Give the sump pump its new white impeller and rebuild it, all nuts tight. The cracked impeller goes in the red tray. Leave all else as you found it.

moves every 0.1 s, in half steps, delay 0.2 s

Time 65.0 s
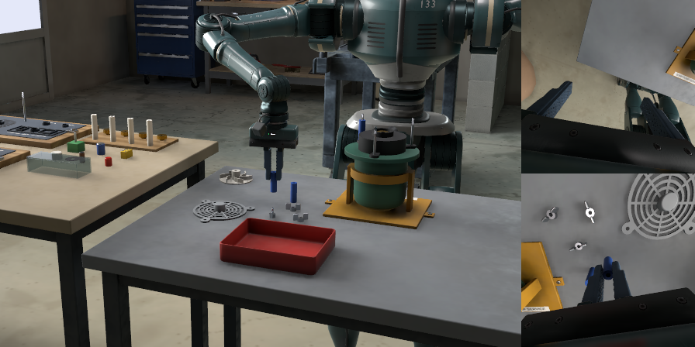C517 R508634674500600500402500522015e471551733 L672572666500600499403500525110e724516721

R502520500
R500510500
hold
R500504500
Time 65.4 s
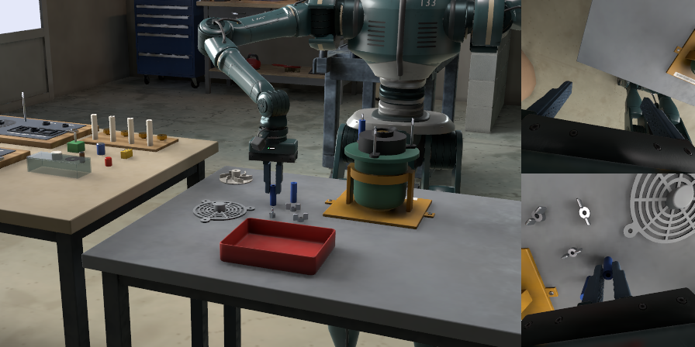C517 R508639674500600500402500522015e472552731 L673572666500600499403500525110e724515721

hold
hold
R500504500500500500521
hold
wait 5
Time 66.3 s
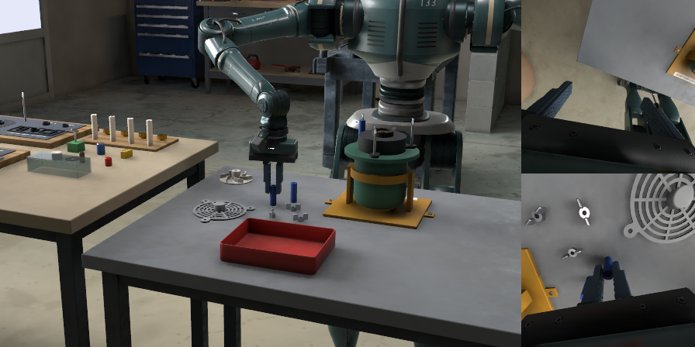C517 R508640674500600500402500522024e472553731 L672572666500600499403500525110e724516721

R500498500
R500494500
R500484500
R500474500
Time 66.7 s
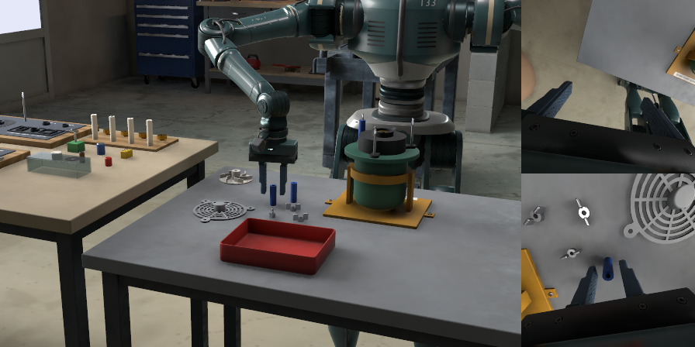C517 R508639674500600500402500522036e472552732 L672572666500600499403500525110e724515721

R500468500
R502456500
R506438501500498500500
R518422502500496500500
